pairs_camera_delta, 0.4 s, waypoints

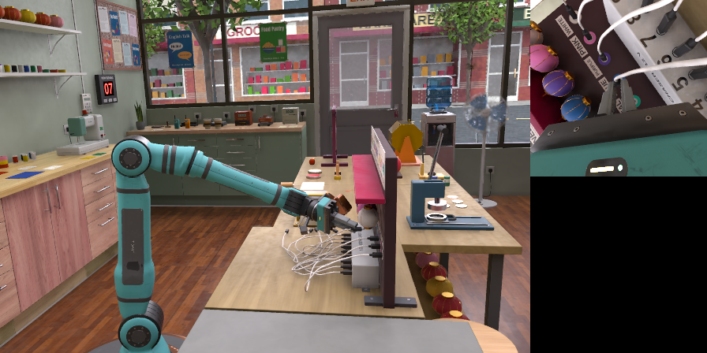R 276 158 1425, 79 32 -52, 7 81 59, 10. Camera 611, -4 -98 -22

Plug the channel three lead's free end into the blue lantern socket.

position x=+33 y=+3 z=-12 rotation rx=-3.3 ry=+5.8 rz=+1.8 grip=-10
